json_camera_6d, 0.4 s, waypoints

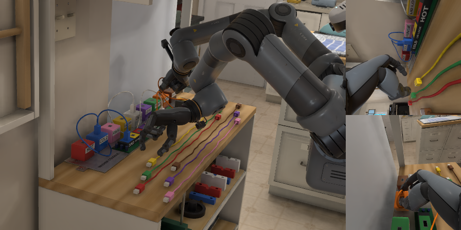R -33 -90 1805, -65 58 49, 58 -4 82, 0, tips 13 35 122, 25 59 124, 6 45 63, -14 43 57. L -55 87 1376, -34 82 -46, 93 36 -5, 18, tips 16 -22 123, 26 -70 124, 6 -44 75, -13 -40 66. Base. Camera 607, 8 -94 -34
{"right": {"position": [-0.033, -0.090, 1.805], "rotation": [-0.496, -0.813, 0.305, 0.575, -0.044, 0.817], "gripper": 0.000, "thumb": [0.013, 0.035, 0.122], "index": [0.025, 0.059, 0.124], "middle": [0.006, 0.045, 0.063], "ring": [-0.014, 0.043, 0.057]}, "left": {"position": [-0.055, 0.087, 1.376], "rotation": [-0.128, 0.444, 0.887, 0.932, 0.360, -0.045], "gripper": 0.018, "thumb": [0.016, -0.022, 0.123], "index": [0.026, -0.070, 0.124], "middle": [0.006, -0.044, 0.075], "ring": [-0.013, -0.040, 0.066]}, "base": [0.000, 0.000, 0.000]}

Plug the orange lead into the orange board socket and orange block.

{"right": {"position": [-0.034, -0.098, 1.802], "rotation": [-0.495, -0.811, 0.314, 0.579, -0.038, 0.814], "gripper": 0.000, "thumb": [0.019, 0.059, 0.114], "index": [0.023, 0.037, 0.114], "middle": [0.006, 0.044, 0.065], "ring": [-0.013, 0.042, 0.057]}, "left": {"position": [-0.056, 0.087, 1.376], "rotation": [-0.128, 0.444, 0.887, 0.932, 0.359, -0.045], "gripper": 0.018, "thumb": [0.016, -0.022, 0.123], "index": [0.025, -0.070, 0.124], "middle": [0.006, -0.044, 0.075], "ring": [-0.013, -0.040, 0.066]}, "base": [0.000, 0.000, 0.000]}
